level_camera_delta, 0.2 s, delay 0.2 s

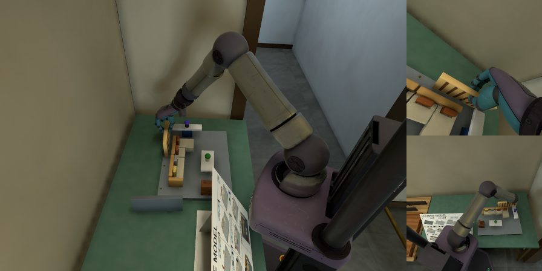R -137 784 876, 0 100 1, -100 0 3, 10, tips 14 33 124, 24 58 125, 5 59 125, -10 43 56, -22 42 51. Base. Camera 889, 3 68 73, 100 -4 0

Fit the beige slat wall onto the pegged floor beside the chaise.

R499496498500500500490t506526489i497486494m500488494r500500500l500500500 B500500500
